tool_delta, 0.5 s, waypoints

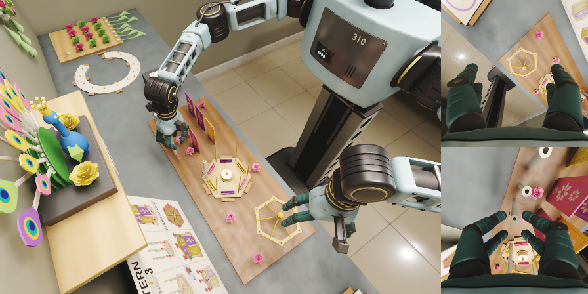R -159 673 482, 0 100 0, 58 0 81, 24, tips 18 -20 131, 19 19 131, -19 20 131, -19 -20 131. L 211 539 167, 0 100 0, -98 0 18, 112, tips 19 66 131, 19 -66 131, -19 -66 131, -19 66 131. Base. Camera 789, 0 83 56, 100 0 0

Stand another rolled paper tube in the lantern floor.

R499500504500500500490t500506500i500496500m500495500r500504500 L500500500
